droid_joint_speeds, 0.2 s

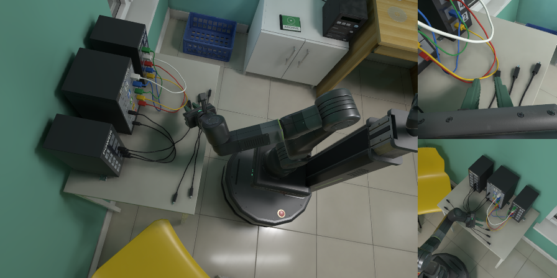R joints -20 13 99 -55 63 97, 539 -42 863, 46 -61 -64, -80 -60 -1, 24. Torso joints 127. Base. Camera 486 435 1754, -4 -37 -93, -98 -17 11

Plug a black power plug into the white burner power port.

[0.23, 0.21, 0.07, -0.07, 0.09, 0.43, 0.78, 0.000, 0.000, 0.000, 0.00]
